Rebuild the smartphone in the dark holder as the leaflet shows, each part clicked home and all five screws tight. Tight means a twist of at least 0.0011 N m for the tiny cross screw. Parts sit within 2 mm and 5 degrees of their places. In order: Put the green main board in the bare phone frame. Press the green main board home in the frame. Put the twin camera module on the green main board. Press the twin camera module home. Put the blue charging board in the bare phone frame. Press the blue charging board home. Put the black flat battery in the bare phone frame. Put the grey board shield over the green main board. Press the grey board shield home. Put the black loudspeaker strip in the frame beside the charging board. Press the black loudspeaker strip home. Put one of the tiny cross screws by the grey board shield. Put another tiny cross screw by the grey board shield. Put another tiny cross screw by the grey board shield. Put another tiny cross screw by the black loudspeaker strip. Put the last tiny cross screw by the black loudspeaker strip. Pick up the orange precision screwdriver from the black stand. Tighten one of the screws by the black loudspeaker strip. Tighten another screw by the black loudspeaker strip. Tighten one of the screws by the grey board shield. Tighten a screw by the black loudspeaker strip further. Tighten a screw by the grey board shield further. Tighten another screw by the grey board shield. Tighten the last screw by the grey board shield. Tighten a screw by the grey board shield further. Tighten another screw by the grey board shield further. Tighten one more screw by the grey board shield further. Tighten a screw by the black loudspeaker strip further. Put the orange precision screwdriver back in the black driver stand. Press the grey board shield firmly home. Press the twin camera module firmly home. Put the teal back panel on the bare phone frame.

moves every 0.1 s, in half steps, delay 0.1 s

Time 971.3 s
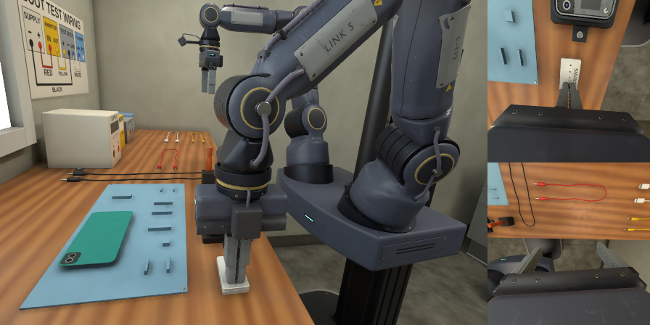C516 R469503486501600500467500594110e545441501 L502560327500600499597500523002e556448347

L501492501
L501486501
L500482503
L499478513
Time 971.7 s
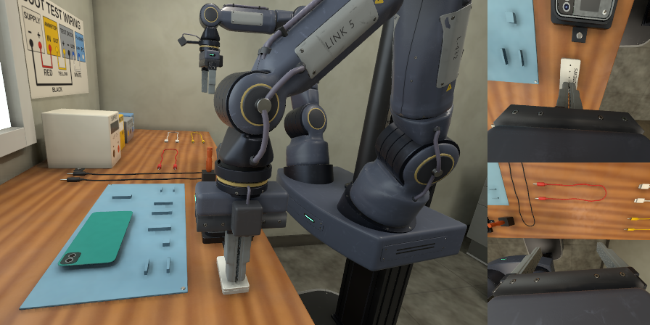C516 R469503486501600500467500594110e545441501 L502558328500600499597500523002e557447347

L496478524
L498484520
hold
hold
